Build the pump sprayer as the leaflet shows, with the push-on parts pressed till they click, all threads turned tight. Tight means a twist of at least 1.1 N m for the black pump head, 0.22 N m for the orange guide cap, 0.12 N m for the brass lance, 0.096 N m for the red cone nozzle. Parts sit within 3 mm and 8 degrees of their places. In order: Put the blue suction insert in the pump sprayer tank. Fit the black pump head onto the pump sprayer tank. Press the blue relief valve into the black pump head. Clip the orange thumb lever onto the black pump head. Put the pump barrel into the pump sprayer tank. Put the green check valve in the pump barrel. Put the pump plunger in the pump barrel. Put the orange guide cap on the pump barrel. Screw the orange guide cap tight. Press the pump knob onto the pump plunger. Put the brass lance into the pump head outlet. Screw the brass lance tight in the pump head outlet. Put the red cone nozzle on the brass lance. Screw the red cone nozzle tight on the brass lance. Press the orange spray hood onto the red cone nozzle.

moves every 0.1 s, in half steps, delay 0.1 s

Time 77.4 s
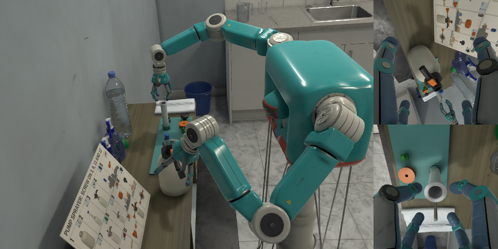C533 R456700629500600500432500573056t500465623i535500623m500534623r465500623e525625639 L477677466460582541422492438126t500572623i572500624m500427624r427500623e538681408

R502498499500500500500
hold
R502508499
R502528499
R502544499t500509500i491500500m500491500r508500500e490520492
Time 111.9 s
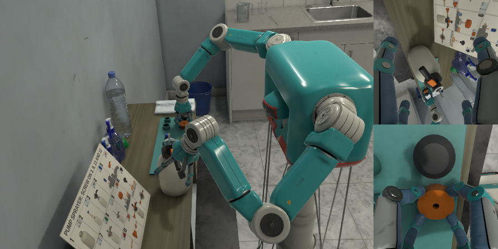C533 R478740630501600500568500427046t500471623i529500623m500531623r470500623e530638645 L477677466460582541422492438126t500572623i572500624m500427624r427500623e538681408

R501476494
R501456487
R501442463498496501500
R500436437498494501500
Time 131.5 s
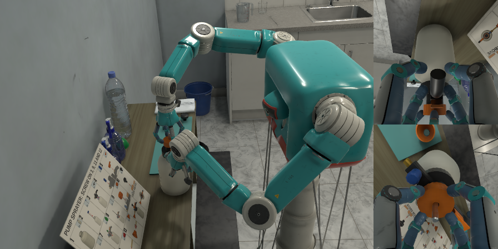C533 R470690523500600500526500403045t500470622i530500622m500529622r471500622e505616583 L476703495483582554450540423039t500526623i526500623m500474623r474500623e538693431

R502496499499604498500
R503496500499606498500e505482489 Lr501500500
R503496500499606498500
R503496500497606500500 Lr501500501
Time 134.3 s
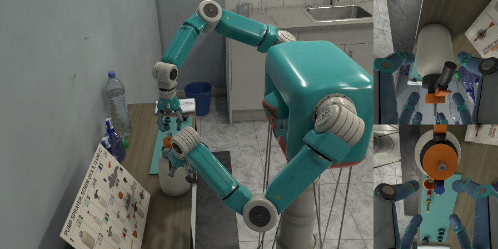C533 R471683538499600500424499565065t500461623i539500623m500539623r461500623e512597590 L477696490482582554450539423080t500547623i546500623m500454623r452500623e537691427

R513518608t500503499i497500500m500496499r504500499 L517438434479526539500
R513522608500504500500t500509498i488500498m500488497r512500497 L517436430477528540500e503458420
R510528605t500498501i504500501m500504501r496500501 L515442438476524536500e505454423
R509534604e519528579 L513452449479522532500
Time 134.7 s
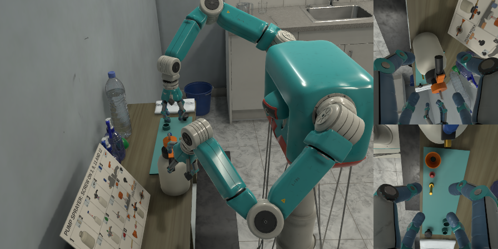C533 R473687562500600499426500567053t500466622i532500622m500532622r468500622e516595607 L480683477469583547430513430080t500547623i546500623m500454623r453500623e538685414

R511538602502502499500m500507502e519536579 L509466467486516522500
R511542602500504500500e522542577 L504482485492508510500
R510542601e526540572
R510544601500502500500
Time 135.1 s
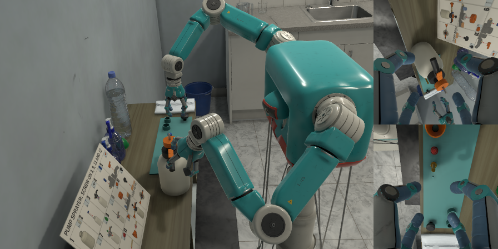C533 R474695584500600500427500569059t500464623i536500623m500536623r464500623e521602625 L481676469460582541422493438080t500547623i546500623m500454623r453500623e539679406

R508542599e530536557
R510542601503504500500e532542556
R508542602e531538547 L501498502
R508544602500504500500e526532538
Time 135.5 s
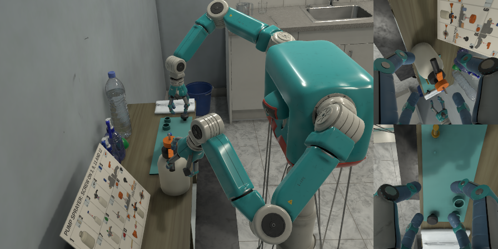C533 R476704603500600499428500570059t500463623i537500623m500536623r464500623e527610638 L481676469460582541422493438080t500547623i546500623m500454623r453500623e539679406

R508544599e525528532
R510544601501504502500
R508546599
R510546601501502502500
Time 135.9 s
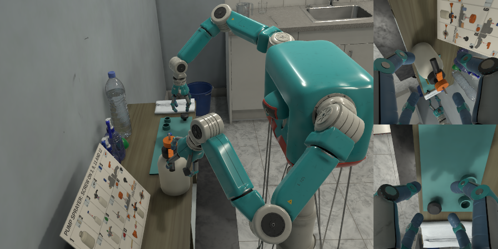C533 R477716628500600500431500572059t500463623i537500623m500536623r463500623e533617645 L481676469460582541422493438080t500547623i546500623m500454623r453500623e539679406

R508544585501502502500
R506544557
R502534528500502500500
R500516510
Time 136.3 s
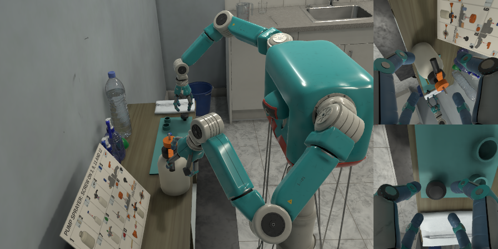C533 R479726646500600500432500573059t500463623i537500623m500536623r463500623e535626649 L481676469460582541422493438080t500547623i546500623m500454623r453500623e539679406

hold
hold
hold
R502518496
R501538494e481520487
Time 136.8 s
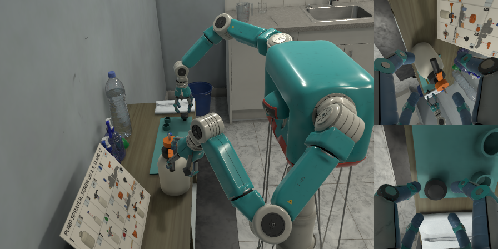C533 R479729647500600500432500573059t500463623i537500623m500536623r463500623e534627648 L481676469460582541422493438080t500547623i546500623m500454623r453500623e539679406

R502546496500498500500
R500540500t500505500i496500500m500496500r504500500
R503524500t500513500i488500500m500488500r512500500
Ri488500500m500488500
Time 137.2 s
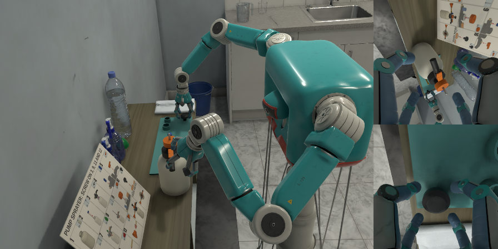C533 R479738646500600499432501573058t500464623i536500623m500536623r464500623e531633646 L481676469460582541422493438080t500547623i546500623m500454623r453500623e539679406

R500496500501502502500t500511500i488500500m500488500r512500500
Ri494500500m500494500r505500500
Rt500504499i496500499m500495499r503500499
R503498500t500509496i489500495m500487494r511500495
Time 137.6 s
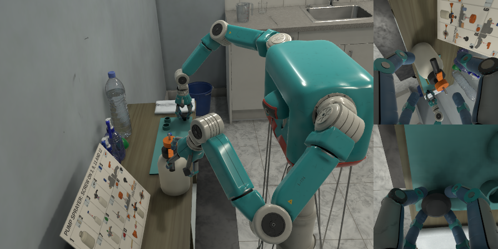C533 R479739646500600500432500573039t500475624i526500624m500527625r474500624e531634646 L481676469460582541422493438080t500547623i546500623m500454623r453500623e539679406

Rt500514493i481500491m500480490r518500491
Rt500515492i479500490m500477489r520500491
Rt500515493i480500491m500478490
hold
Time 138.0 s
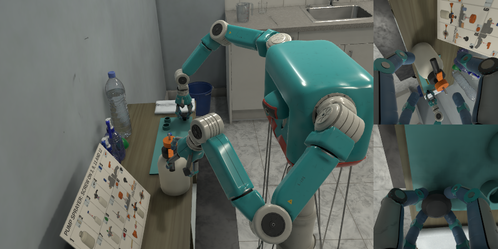C533 R479739646500600500432500573036t500476623i525500623m500526623r475500622e531634646 L481676469460582541422493438080t500547623i546500623m500454623r453500623e539679406

Rt500514494
hold
R502494499
R501478494
R501460484500498500500
R498452455500496500500
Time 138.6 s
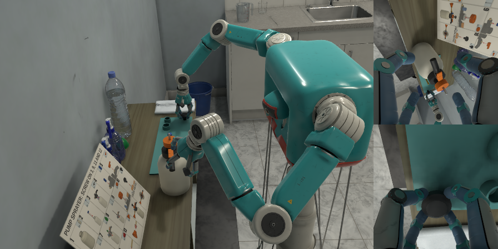C533 R479738646500600500432500573036t500477623i525500623m500526623r475500622e531632646 L481676469460582541422493438080t500547623i546500623m500454623r453500623e539679406

R496452427499494498500
R492450413499492498500
R493448407500490500500e481460477
R494448404500490500500e478462472
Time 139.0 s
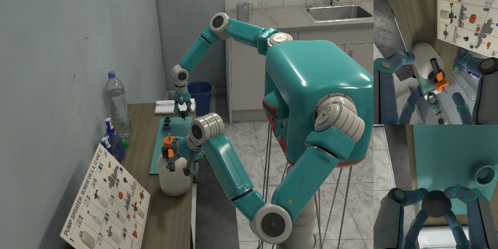C533 R478727632500600500429500570036t500477623i525500623m500526623r475500622e530624645 L481676469460582541422493438080t500547623i546500623m500454623r453500623e539679406

R494448404500492500500e479464471
R494448404499492498500e477468467
R493450407499492498500e476472466
R493450407500494500500e476474463
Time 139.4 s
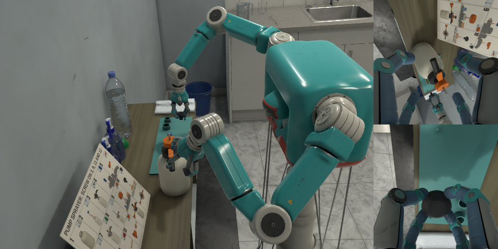C533 R476716612500600500424500565036t500477623i525500623m500526623r475500622e526616638 L481676469460582541422493438080t500547623i546500623m500454623r453500623e539679406

R493448407500494500500e476472458
R493448407499494498500e475472454
R492448405497492500500
R494448404498492501500i480501491r518501492
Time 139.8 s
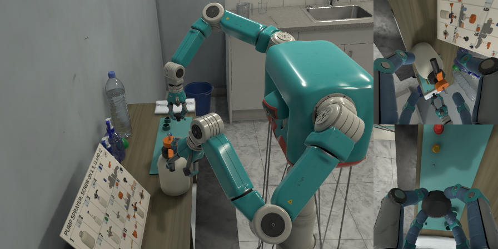C533 R474706592500600500421500562036t500477623i525500623m500526623r475500622e521610629 L481676469460582541422493438080t500547623i546500623m500454623r453500623e539679406

R493450407500494500500
R492450405500494500500i480501491r518501492
R492448405500494500500i481501491r518501492e478480437
R493448407500492500500i481501491r518501492e480478433
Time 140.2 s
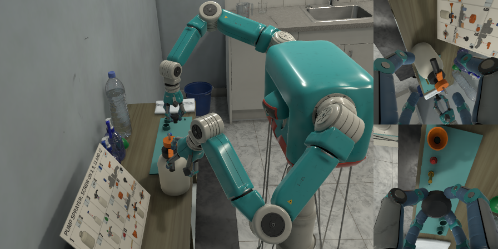C533 R472695571500600500418500557036t500477623i525500623m500526623r475500622e515606618 L481676469460582541422493438080t500547623i546500623m500454623r453500623e539679406

R493448407500492500500i481501491r518501492e483482434
R493448407498492501500i481501491r518501492e485486433
R493448407500492500500i481502491r518502492
R493448407500490500500i481502491r518502492
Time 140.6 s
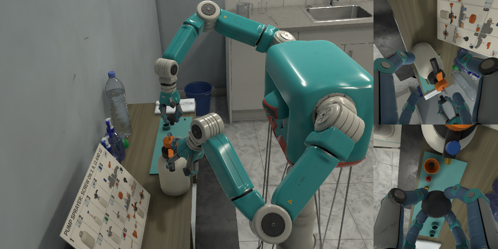C533 R471686553500600500415500553036t500477623i525500623m500526623r475500622e512602604 L481676469460582541422493438080t500547623i546500623m500454623r453500623e539679406

R492450408500490500500i481502491r518502492
R493454420500492503500i481502491r518502492
R497464436500494503500i481502491r518502492
R499478464i481502491r518502492
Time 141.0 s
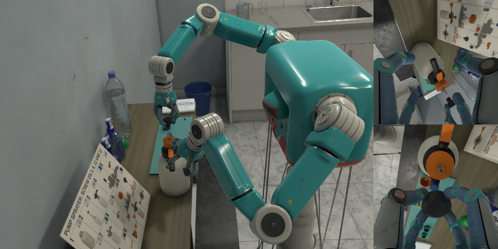C533 R469675531500600500412500547036t500477623i525500623m500526623r475500622e510601588 L481676469460582541422493438080t500547623i546500623m500454623r453500623e539679406

Ri481502491r518502492
R502496499i481502491r518502492
Ri481502491r518502492
R503498498i481502491r518502492
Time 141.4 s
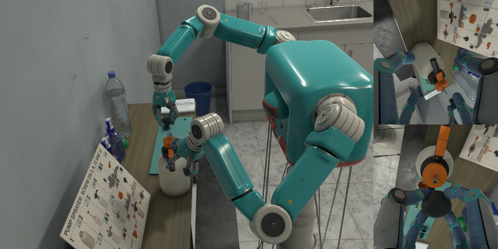C533 R468672527500600500411500546036t500477623i525500623m500526623r475500622e510601584 L481676469460582541422493438080t500547623i546500623m500454623r453500623e539679406

R509504484i481502492r518502492e501498484
R515510472i481502492r518502492
R512510479i481502492r518502492
R506510491i481502491r518502492
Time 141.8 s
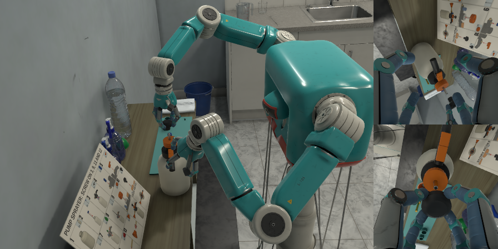C533 R470674523500600500411500546036t500477623i525500623m500526623r475500622e510601582 L481676469460582541422493438080t500547623i546500623m500454623r453500623e539679406

R503508500i481502491r518502492
R501508502i481502491r518502492
R501508502i481502492r518502492
R502510499i481502492r518502492
